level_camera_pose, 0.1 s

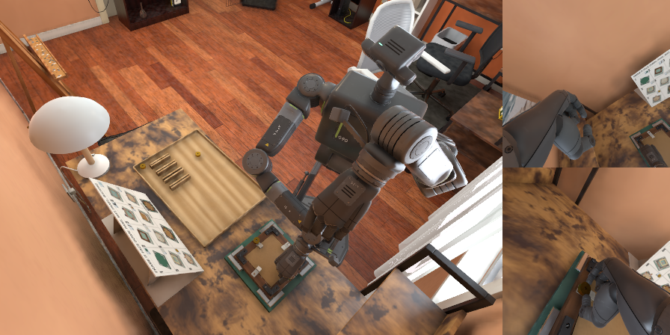R 221 1096 328, 1 100 0, -72 1 -69, 9, tips 13 30 107, 18 62 108, 7 46 63, -10 43 55, -22 42 51. L 175 524 259, 0 100 0, 75 0 66, 6, tips 17 -32 106, 18 -62 108, 6 -43 74, -10 -41 66, -22 -39 59. Base. Camera 1145, 7 81 59, 100 -8 0
R555774332501600500428501431009t500500500i500500500m500500500r500500500l500500500 L544631315500600500575500566006t500500500i500500500m500500500r500500500l500500500 B500500500

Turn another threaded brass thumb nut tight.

R555774332500600499422500437000t509518490i504482490r500501500l501499500 Lt500500501
